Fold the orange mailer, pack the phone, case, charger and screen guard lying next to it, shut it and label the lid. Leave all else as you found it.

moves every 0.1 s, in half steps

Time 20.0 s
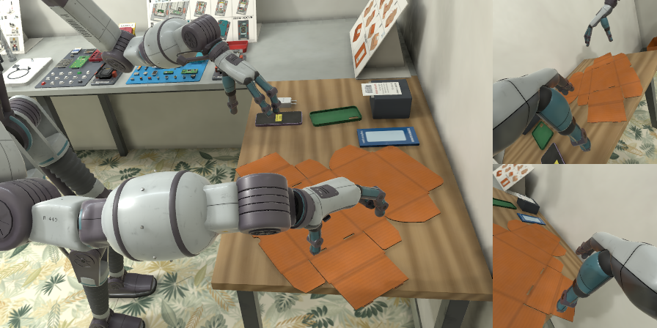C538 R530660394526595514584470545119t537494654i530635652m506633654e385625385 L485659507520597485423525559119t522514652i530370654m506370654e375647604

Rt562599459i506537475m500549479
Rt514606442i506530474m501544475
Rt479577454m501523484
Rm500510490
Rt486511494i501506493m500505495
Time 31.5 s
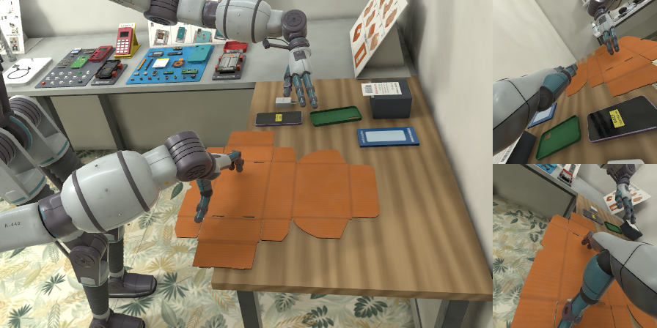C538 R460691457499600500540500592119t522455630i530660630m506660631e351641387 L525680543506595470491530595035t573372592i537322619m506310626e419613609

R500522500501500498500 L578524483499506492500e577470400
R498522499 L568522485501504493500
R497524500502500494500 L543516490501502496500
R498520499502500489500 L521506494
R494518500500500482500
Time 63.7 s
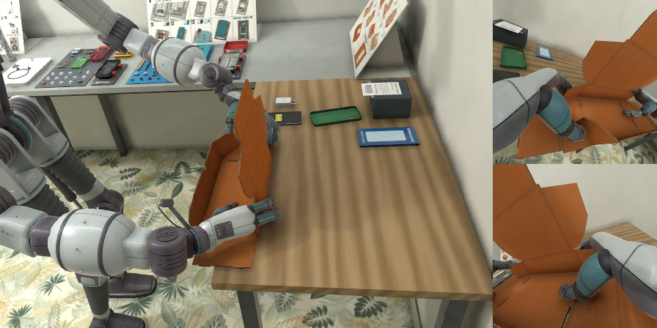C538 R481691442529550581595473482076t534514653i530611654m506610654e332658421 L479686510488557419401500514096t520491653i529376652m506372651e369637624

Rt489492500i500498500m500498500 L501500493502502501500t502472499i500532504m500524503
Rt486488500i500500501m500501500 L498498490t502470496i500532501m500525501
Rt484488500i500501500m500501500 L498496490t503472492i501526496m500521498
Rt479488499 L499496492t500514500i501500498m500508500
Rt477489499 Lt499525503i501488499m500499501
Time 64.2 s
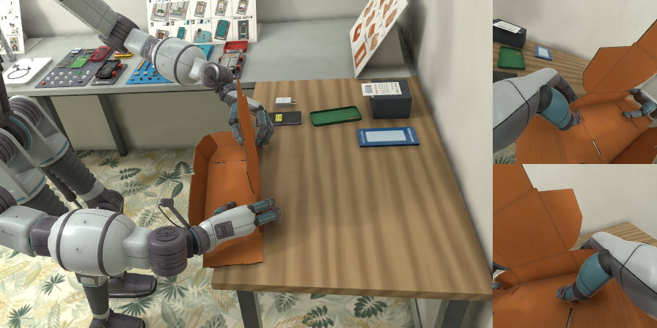C538 R481690443529550581595473482083t536508653i530611654m506611654e332658421 L479686509488557419401500515029t523459650i529413654m506405653e369638623

Rt478489499 Lt499527503i501481500m500492501
Rt476489498 Li500489501m500494501
Rt474489497 Lt500505500i500497500
R501502498500500500500t472488497 Li500502500
Rt470488496i500499501 Li500503500
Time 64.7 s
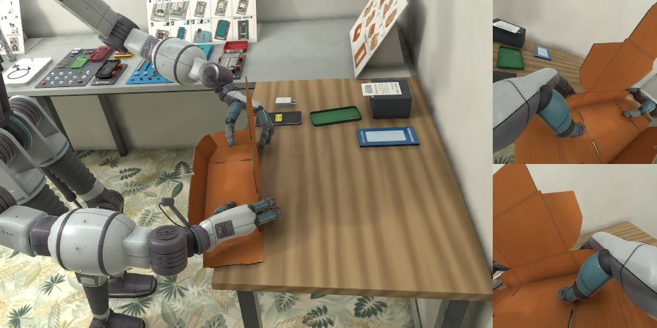C538 R482690443529549582595475482085t531506654i530612654m506611654e332658421 L479686508487557419401500515068t522486653i530396654m506398655e369638623

Rt468489495
Rt470492494 L501500498
Rt470493494
R497520495494498495500t470493494
R494534495489498488500t470494494 L501500498
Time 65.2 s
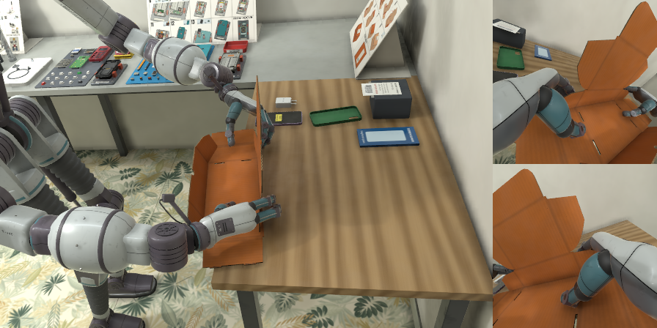C538 R482688443529549582595476480088t525503653i530611655m506611654e332658421 L479685509487557419401500515068t521486653i530398654m506398655e369638623

R492546493486498485500 L500498497
R491546495
Rt466493494i500499499
R497538500492498491500t465491494
hold
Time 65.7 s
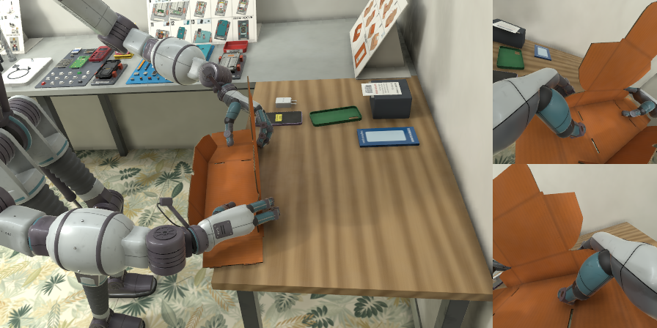C538 R481690442530550581595473482083t534507653i530611654m506611654e331658421 L478685508487557419401500515068t521486653i530398654m506398655e369638623

Rt461491493 L507500498
hold
hold
Rt459492493
Rt463491494i499500501 L508498497
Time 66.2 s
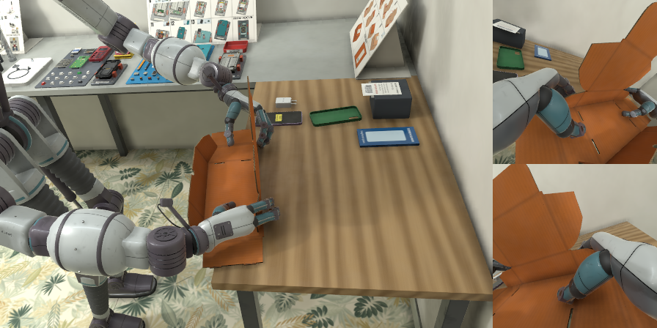C538 R481690442530550582595474482083t535507653i530611654m506611654e331658421 L478685508487557419401500515068t521486653i530398654m506398655e369638623

Rt464490494
Rt465490494
Rt466489494
Rt467489494i500499500
Rt468488494
Rt468487494 L507502495504494495500
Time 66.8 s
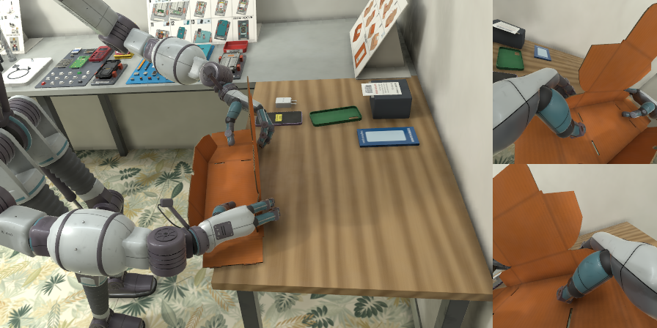C538 R481690442530550581595473482084t536507653i529611655m506611654e331658421 L479685508487557419401500515068t521486653i530398654m506398655e370638623

Rt470487495 L513502488509486489500
Rt471487495 L516502482513480485500
Rt472488496 L520502480516476482500
Rt474487496 L520502480517474480500
Rt475487496i501499500 L521504481517474480500
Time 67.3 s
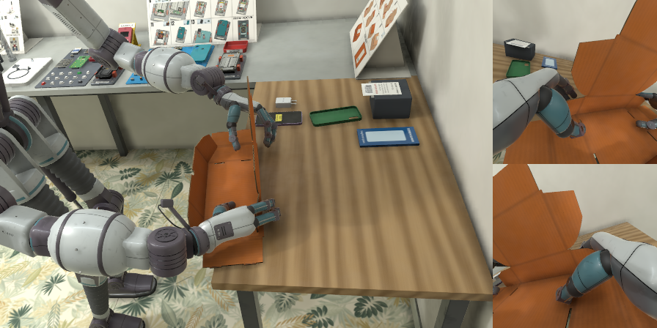C538 R481691442530550581594473482085t538506652i529611655m506611654e332658421 L483685505508566425401512500068t522486653i530398654m506398655e359648610

Rt476487496 L520506483517474483500
Rt477487496 L517512483516476485500
L514516483510482488500
L512522486
Rt477487497 L509524489
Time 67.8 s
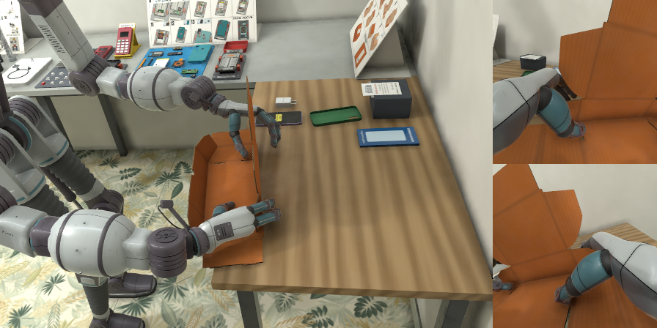C538 R481691442531550581594472482085t540506651i531611655m506611654e332658422 L488687501527570434404524486068t522486653i530398654m506398655e347658587

Ri499500499 L509526492503500500500
L515520489502504501500
L522520484500510500500
L531518479501514498500t498499500
Ri500499501 L537520479501514498500t498497500
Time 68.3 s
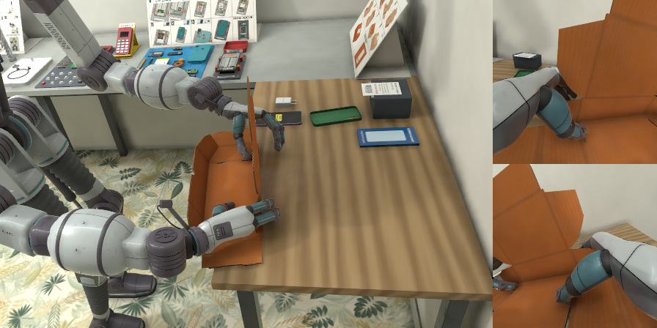C538 R481691442531550581594471482085t539506650i530611654m506611654e332658422 L491689500521571433403523493073t523491653i530398654m506398655e356655593

L537520476500512497500t497493501
L534520476498512496500t497491501
L528520480500510494500t497489501
Lt496486500
Lt496484500
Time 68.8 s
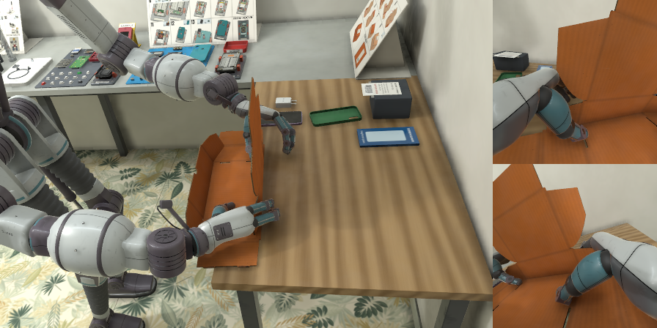C538 R481691442531550581594471482084t539507650i530611655m506611654e332658422 L496689498512572431402521504077t524495653i530398654m506398655e372648602

L506518487t495482500
Lt495481500
Lt495481499
Lt495484499
R499522504i500501500 Lt495487499
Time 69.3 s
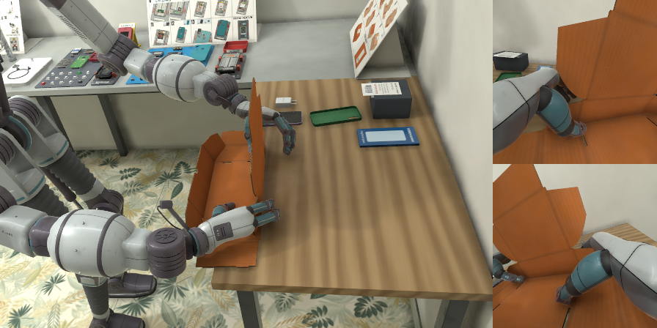C538 R481691442531550581594471482083t539507650i530611655m506611654e332658422 L496689497513571431402522504064t522483653i530398654m506398655e372648602

R499518504
R498514506t478485498 L511516491500498494500t495493499
R499510504 L517516493501502496500t495496499
L518514494t495498499
L518514497500504497500t495499500
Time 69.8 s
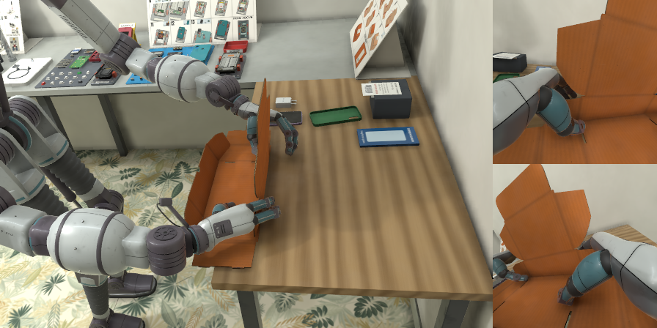C538 R481690442531551580594470482085t534506651i530612655m506611654e331658422 L498689496513571431403523505062t523481653i530398654m506398655e374648602

R500518500 L517514496500504497500t493499500
Rt483488497i501499500 L518514497500504497500t493499500
R502520501t483488497 L518514497500504497500
R500520500t483488497 L517514499501504496500t492497499e529482512
R500514500 L514514499
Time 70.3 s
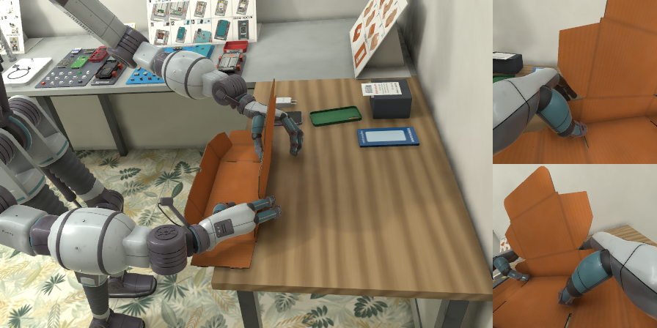C538 R482689442531551580594470482087t533504651i530611655m506611654e332658422 L501689496510571430403523509069t524487654i530398654m506398655e381643605

R500508500t483490497 Lt491494499
R500504500t483489497 Lt490493499
R498502499t484491497 Lt489492499
R500502497495496496500 Lt489491498
R501504496495494496500t486491498i500501500 Lt488490498
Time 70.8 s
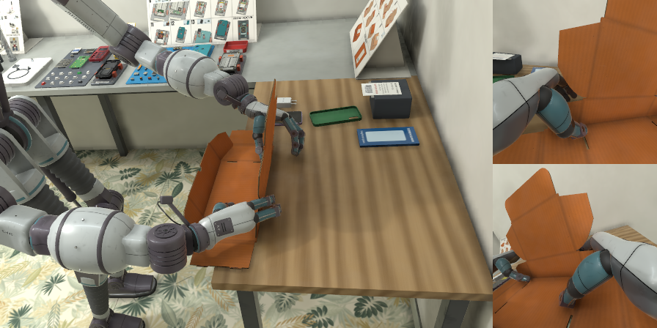C538 R482688442531550581594471482089t529501650i530610655m506611654e331658422 L502689496510571430403523509070t524489653i530398654m506398655e382643605

hold
Lt488491499
R498508499i501502500
Rt488494497
hold
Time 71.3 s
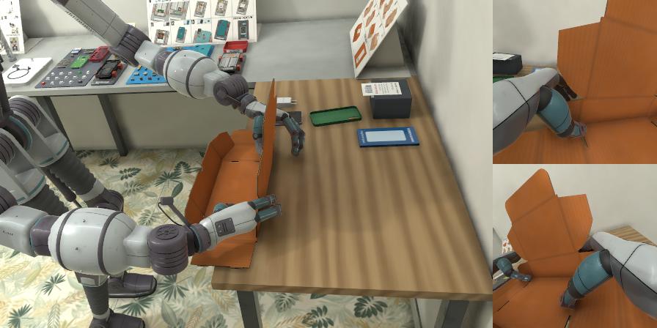C538 R482688442530550581594470483091t527500651i529611655m506611654e332658421 L502689495510571430403523509068t523486653i530398654m506398655e382643605

Rt489493497i502501500 Lt488491498
R500512500t489493498
R500520500 Lt487492498
R500526500494500498500t489494498
R500532500494502498500t488493498
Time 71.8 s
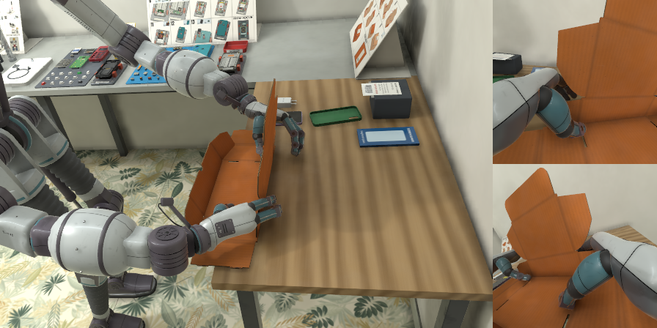C538 R482689441530551581594471483091t531500650i531612655m506611654e333658421 L502689495510571430403523509067t522485653i530398654m506398655e382643605

R499536502t487494498 L502510504
R499540504495502496500t486493498 L498500506
R498540506t484492498i499499500 L495490512t488494499
R498536509495504493500t481493498i498498500 L494484522t489496499
Rt479491498i498497500 L489484531t493499499
